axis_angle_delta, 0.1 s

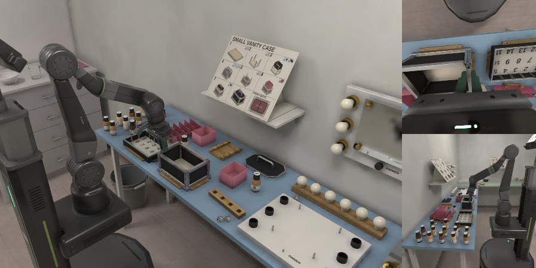R 372 -99 106, 20 0 -98, 2 100 1, 10. Base. Camera -386 -1127 908, 60 63 -50, 73 -69 0

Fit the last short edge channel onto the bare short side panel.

position: -0.1 0.0 -0.2; rotation: -0.16 0.99 0.00 1.6; gripper: 0.0
base: 0.0 0.0 0.0
